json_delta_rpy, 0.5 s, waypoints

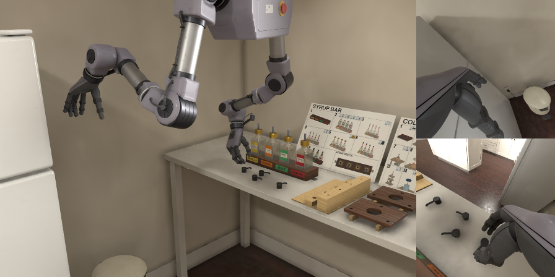R 217 -337 69, -36 -24 -90, 5 96 -28, 44, tips 15 17 125, 23 76 125, 5 76 125, -11 40 66, -27 37 60. L 430 331 396, 0 0 -100, -100 0 0, 96, tips 15 12 123, 26 -105 124, 5 -106 125, -16 -106 122, -40 -102 103. Base. Camera -678 1200 703, 56 -78 -29, -82 -57 -4

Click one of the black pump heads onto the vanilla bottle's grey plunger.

{"right": {"position": {"x": 4.9, "y": 3.4, "z": -22.0}, "rotation": {"roll": 14.3, "pitch": -20.7, "yaw": 21.6}, "thumb": {"thumb_x": 0.3, "thumb_y": -0.2, "thumb_z": -0.6}, "index": {"index_x": 0.1, "index_y": 0.1, "index_z": 0.0}, "middle": {"middle_x": 0.0, "middle_y": 0.2, "middle_z": 0.0}, "ring": {"ring_x": 0.0, "ring_y": -0.3, "ring_z": 0.5}, "little": {"little_x": -0.1, "little_y": 0.0, "little_z": -0.7}}, "left": {"position": {"x": 0.0, "y": -0.1, "z": 0.5}, "thumb": {"thumb_x": 0.0, "thumb_y": -0.1, "thumb_z": 0.0}}}
